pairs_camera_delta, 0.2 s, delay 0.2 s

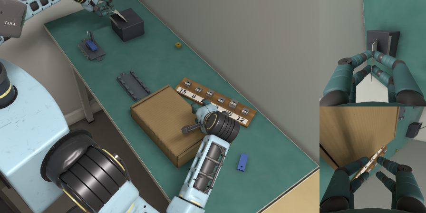R 135 25 1066, -12 -13 98, -34 -93 -17, 15, tips 19 -15 131, 19 16 131, -19 15 131, -19 -16 131. L -212 -413 1378, 63 11 77, -56 74 36, 0, tips 18 5 129, 19 -7 130, -19 -8 130, -19 3 129. Base. Camera 1777, -1 -62 -78

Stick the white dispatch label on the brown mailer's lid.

R: position x=+0 y=+0 z=+0 grip=+1 thumb thumb_x=+0 thumb_y=+0 thumb_z=+0 index index_x=+0 index_y=+0 index_z=+0 middle middle_x=+0 middle_y=+0 middle_z=+1 ring ring_x=+0 ring_y=+0 ring_z=+1 | L: position x=+11 y=-9 z=-44 thumb thumb_x=+0 thumb_y=-6 thumb_z=-3 index index_x=+0 index_y=+17 index_z=-10 middle middle_x=+0 middle_y=+19 middle_z=-10 ring ring_x=+0 ring_y=-14 ring_z=-7 | base forward=+0 left=+0 turn_left=+0.0
